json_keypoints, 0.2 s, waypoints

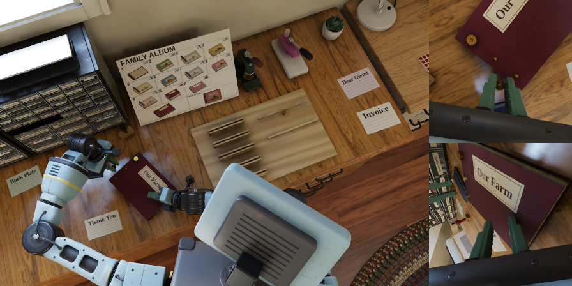R 378 318 51, 11 78 -61, -8 -61 -79, 24. L 466 485 65, -6 -27 -96, -98 18 0, 15. Base. Camera 142 62 1435, 32 5 -95, 14 -99 0
{"right": {"points": [365.1, 224.1, 124.1, 379.7, 331.6, 68.2, 376.2, 304.6, 33.0]}, "left": {"points": [472.4, 517.3, 180.5, 448.6, 487.9, 65.3, 482.9, 481.5, 65.1]}, "base": [0.0, 0.0, 0.000]}

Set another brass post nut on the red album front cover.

{"right": {"points": [365.3, 224.9, 119.5, 380.0, 332.3, 63.1, 376.2, 304.2, 27.2]}, "left": {"points": [471.9, 517.3, 180.5, 455.4, 486.5, 65.3, 475.1, 482.8, 65.2]}, "base": [0.0, 0.1, 0.000]}
